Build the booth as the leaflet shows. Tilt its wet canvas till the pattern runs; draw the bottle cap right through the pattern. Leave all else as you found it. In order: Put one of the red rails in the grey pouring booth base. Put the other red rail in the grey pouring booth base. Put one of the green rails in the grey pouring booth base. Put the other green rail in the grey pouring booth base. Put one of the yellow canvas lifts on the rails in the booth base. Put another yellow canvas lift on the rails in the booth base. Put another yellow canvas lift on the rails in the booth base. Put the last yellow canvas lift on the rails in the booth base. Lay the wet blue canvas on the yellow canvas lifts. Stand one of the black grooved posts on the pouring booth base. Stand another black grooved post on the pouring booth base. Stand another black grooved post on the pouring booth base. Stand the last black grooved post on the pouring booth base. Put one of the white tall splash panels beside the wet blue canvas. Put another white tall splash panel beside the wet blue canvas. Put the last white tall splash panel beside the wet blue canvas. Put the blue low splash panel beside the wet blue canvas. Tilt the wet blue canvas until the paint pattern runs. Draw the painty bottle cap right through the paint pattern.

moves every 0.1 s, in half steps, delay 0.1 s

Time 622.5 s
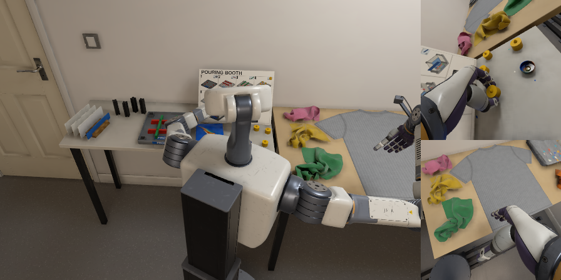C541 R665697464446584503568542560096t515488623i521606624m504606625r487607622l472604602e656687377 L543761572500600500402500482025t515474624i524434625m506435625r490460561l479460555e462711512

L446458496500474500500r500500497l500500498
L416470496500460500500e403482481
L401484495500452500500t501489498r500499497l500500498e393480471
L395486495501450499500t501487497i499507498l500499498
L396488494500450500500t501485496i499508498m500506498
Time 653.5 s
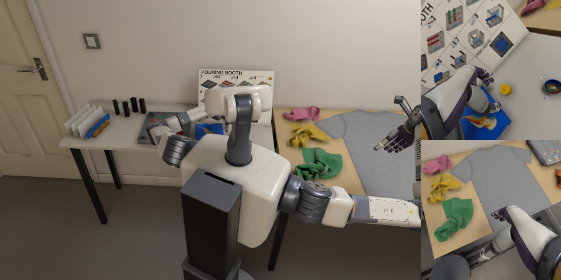C541 R665697464446584503568542560096t515488623i521606624m504606625r487607622l472604602e656687377 L524750567500600500467500406054t515487625i524419625m506419625r490460566l478461559e442711506

L535554503i500505500m500505500
L517554502t500495500i500505500m500505500
L503536500i500505500m500505500
Lt500496500i500504500m500505500
L500500500t500495500i500504500m500505500
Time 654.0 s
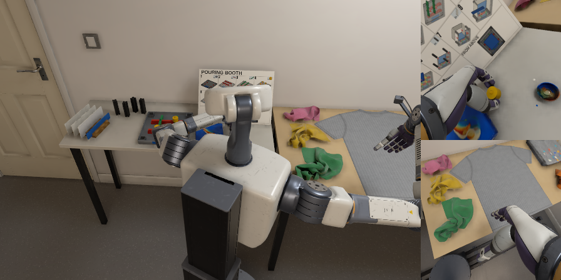C541 R665697464446584503568542560096t515488623i521606624m504606625r487607622l472604602e656687377 L530761567499600500467500406038t515480625i524427625m506426625r490460566l478461560e448716505

Lt500495500i500504500m500505500
Lt500495500i500504500m500505500
Lt500494500i500504500m500505500
Lt500499500i500505500m500503500
Lt500495499i500501500m500502499
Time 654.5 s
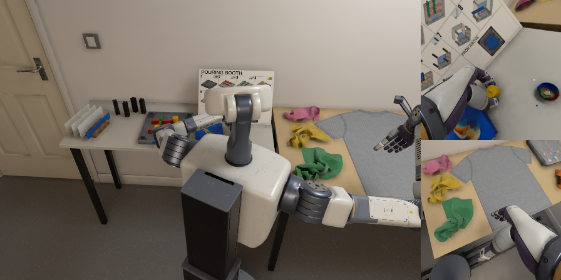C541 R665697464446584503568542560096t515488623i521606624m504606625r487607622l472604602e656687377 L530761567500600500467500406028t515475625i524432625m506433626r490460566l478461560e448717505

Lt500489497i499503499m500504498r500499498l501499498
Lt501483495i499505498m500506497r500500497
Li499506498l501499497
Li499508498m500508497r500500497
Lr500500497l500500498
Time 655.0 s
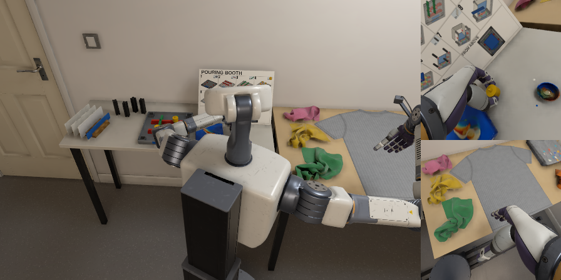C541 R665697464446584503568542560096t515488623i521606624m504606625r487607622l472604602e656687377 L530761567500600500467500406024t515472624i524432625m506433625r490460563l479460557e448717505

L500480500r500500497l500500498
L497442500e493474513
L483414503500494500500r500500497l500499498e486462515
L459406508500484500500e476460511
L433426514499474499500r500499497l500499498
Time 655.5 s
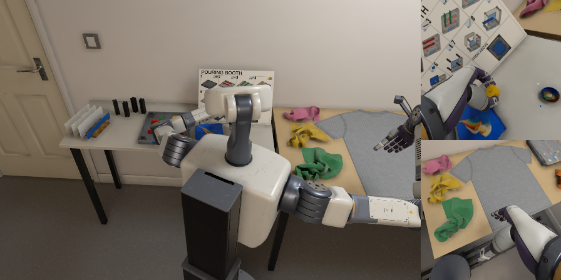C541 R665697464446584503568542560096t515488623i521606624m504606625r487607622l472604602e656687377 L529751568500600501468500405024t515472624i524433625m506434625r490460560l479460554e446712507

L407456520500466500500
L393484523499460501500l500499498
L389496525500458500500r499499499
L389498525500458500500
L388500524500458500500
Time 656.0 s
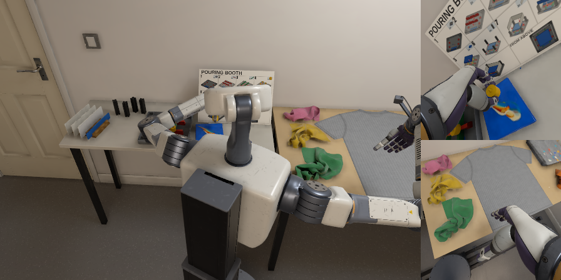C541 R665697464446584503568542560096t515488623i521606624m504606625r487607622l472604602e656687377 L503741574500600500502500400024t515472624i524433625m506434625r490459557l478458551e435706505

L389500525500458500500t502486496r500498499e457476482
L388500524499458501500
L388498524499458501500
L390500523501458501500
L388500524501458501500
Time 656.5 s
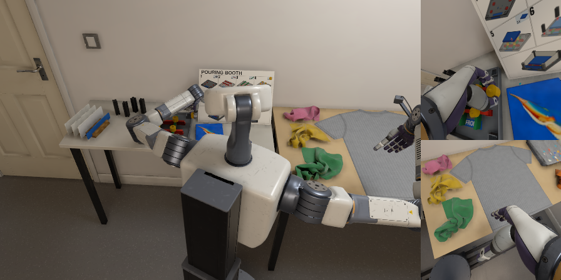C541 R665697464446584503568542560096t515488623i521606624m504606625r487607622l472604602e656687377 L474740580500600500539500408024t516472624i524433625m506434625r490457556l478458551e424701500

L389500525500458500500
L388500524500458500500
L388500524501458501500
L388502524500458503500
L392508525499458501500e504490507
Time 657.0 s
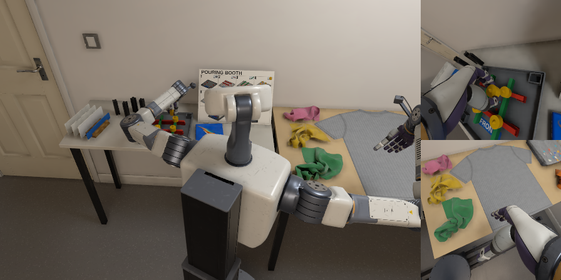C541 R665697464446584503568542560096t515488623i521606624m504606625r487607622l472604602e656687377 L447740586500600500568500426024t516472624i524433625m506434625r490457556l478458551e419698497

L413524520500468500500e507498510
L448544512501480501500
L477546504501492501500
L493526502
hold
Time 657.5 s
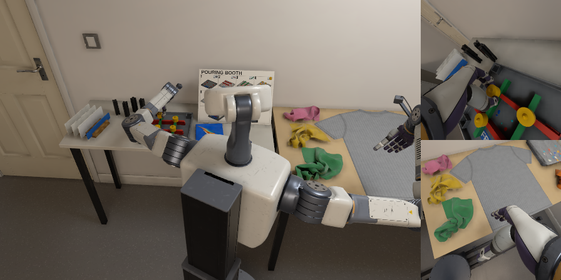C541 R665697464446584503568542560096t515488623i521606624m504606625r487607622l472604602e656687377 L429748590500600500584500445024t516472624i524433625m506434625r490457556l478458551e420699498

hold
hold
hold
L501504499500498500500
L503506497
L504508498
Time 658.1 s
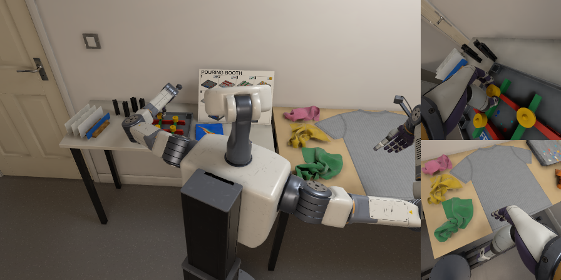C541 R665697464446584503568542560096t515488623i521606624m504606625r487607622l472604602e656687377 L429749590499600500584501446024t516472624i524433625m506434625r490457556l478458551e420699498

L501510501
L500510500
L500510500
L500510500
L500514500
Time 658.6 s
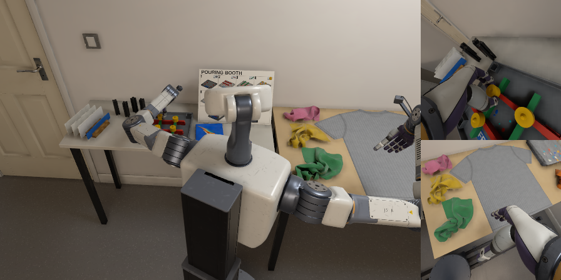C541 R665697464446584503568542560096t515488623i521606624m504606625r487607622l472604602e656687377 L429751590499600501584501446024t516472624i524433625m506434625r490457556l478458551e421700498

L500516500
L500512500
L501506499
hold
hold
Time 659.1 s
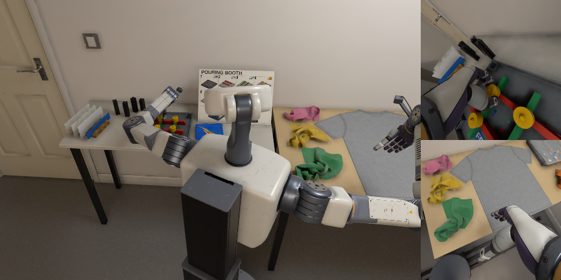C541 R665697464446584503568542560096t515488623i521606624m504606625r487607622l472604602e656687377 L429754590499600500584501446024t516472624i524432625m506434625r490457556l478458551e421701497

Lt501487497i499509498
hold
L500500500t501494499i499504499m500504499
Lt500500499i499500500m500501500
L501498501t500502500i500498500m500498500
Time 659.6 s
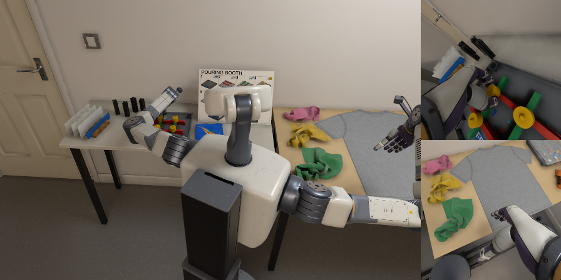C541 R665697464446584503568542560096t515488623i521606624m504606625r487607622l472604602e656687377 L429754590499600500584501446025t516473624i524432625m506434625r490457556l478458551e421701497

Lt500504500i500496500m500496500
L500486500t500507500i500493500m500492500r500501502l500501501
L500464500m500492500r500504503l500500503
L503446491i500497500m500496500r500501505l500501503
L509440478r500501503l501502506
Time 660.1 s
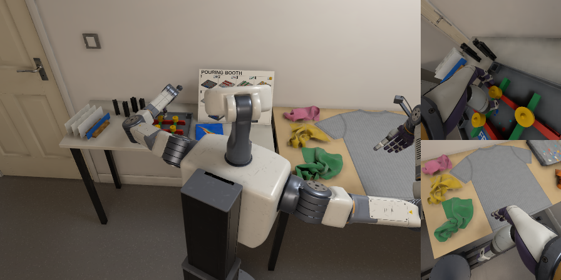C541 R665697464446584503568542560096t515488623i521606624m504606625r487607622l472604602e656687377 L429749590499600500584501446040t515480624i524425625m506425625r490459558l478459553e421700498

L514448464r500500503
L520462455r500499504l500500503
L517478461r500499504l500500502
L509492478r500500502
Lr500501501
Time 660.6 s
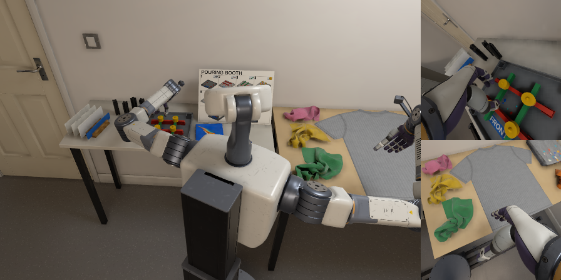C541 R665697464446584503568542560096t515488623i521606624m504606625r487607622l472604602e656687377 L433739582499600501584501446041t515481624i524425625m506425625r490458564l478460558e414695494

Lr500501501
hold
Lr500500501
Lt515493501i501489500m500495501r500500502
Lt539475494i502467496m500479503r500501516l501502505
Lt551454478i503444482m499446494r496475548l497494529
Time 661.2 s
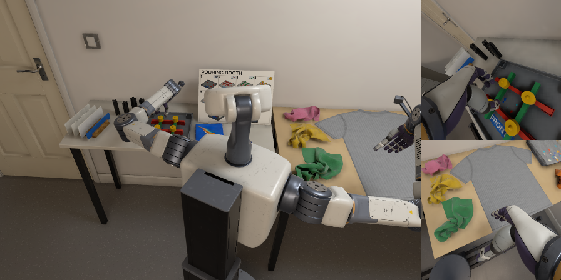C541 R665697464446584503568542560096t515488623i521606624m504606625r487607622l472604602e656687377 L433739581499600500584501446042t518480624i524423625m507424626r490460566l478461559e414695493

Lt537439462i502449476m498433479r493423547l487458544
Lt503437454i501467477m498448476r492402517l476425525
Lt485456467i500486487r496425488l482428499
Lt487479484i500493493m499491491l496458485
Lt494493495r500489491l501486490
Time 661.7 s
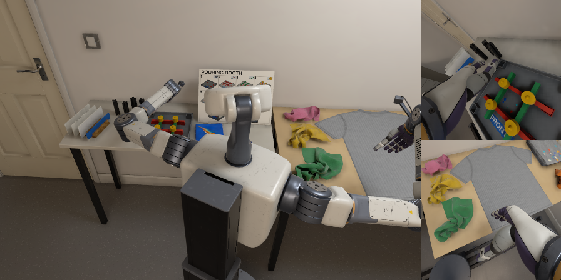C541 R665697464446584503568542560096t515488623i521606624m504606625r487607622l472604602e656687377 L433739581499600500584501446037t567408583i527361602m505352608r483377614l460407603e414695493

Lt498499500r500494494l502494495
Rt517509502i501507497m500503500r500501500 Lt498500501r500495495l501495496
Rt548539497i502520490m500516497r499508497l499502499 Ll501496496
Rt559569479i504529482m500529491r498521491l496506496
Rt538588459i505531476m500537482r497526486l492512490
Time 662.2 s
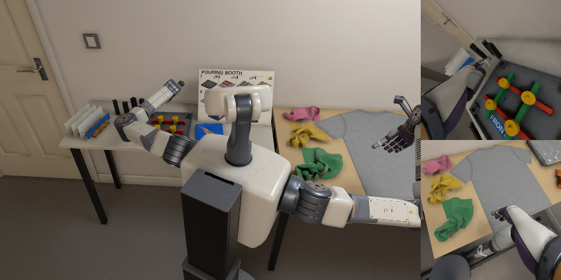C541 R665697464446584503568542560096t535498625i522612622m504612625r487609621l472605602e656687377 L433739581499600500584501446030t556396574i527356597m504347602r482356598l460378586e414695493

Rt499580455m500530481r496526482l491514488
Rt482551469m501515488r497517486l492513486
Rm501507493r498510491l495508491
Rt489507498i500503496r499505495l498504495
Rt493503499l499503496 B500501501
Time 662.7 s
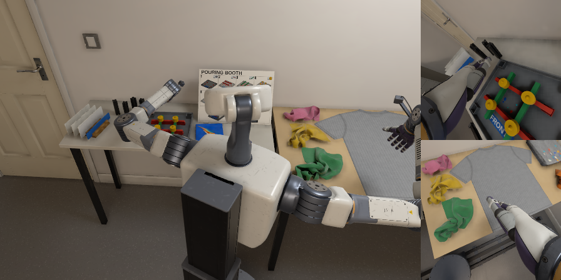C541 R665697464446584503568542560030t562601575i526641600m505651604r483643600l461620589e656687377 L433739581499600500584501446030t556396574i527356597m504347602r482355598l460377585e414695493

B498506509
B493515523
B488527539
B484537553
B482545563
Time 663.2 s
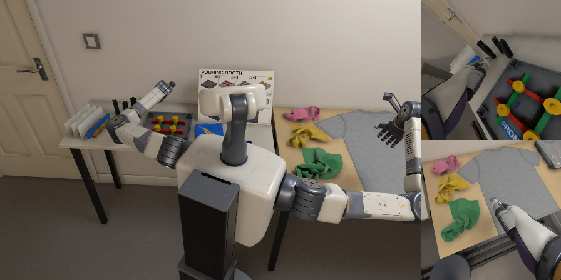C541 R655698473445584500564542564028t555604574i526641600m505653602r482645598l461621588e650687387 L416738576499600500587501451030t556396574i527356597m504347602r482355598l460377585e402695488

B484549569
B486551571
B489549566
B493544559
B496535547
